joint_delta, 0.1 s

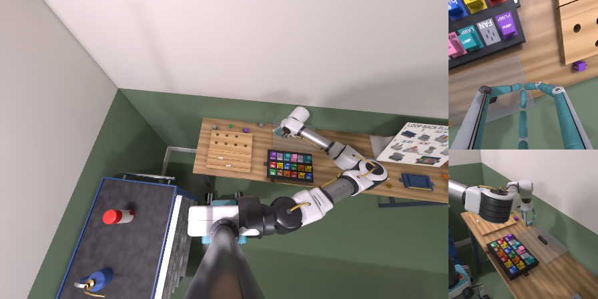R joints 78 72 -94 116 74 -69 13, 532 -376 105, 17 4 -98, 82 55 17, 5, tips 0 -9 199, 7 4 199, -8 5 200. Torso joints 468. Base. Camera 33 -12 1111, 36 0 -93, -1 -100 -1

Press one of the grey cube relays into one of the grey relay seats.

R511434479439493581215501t500500500i501501500m500500500 B500500500
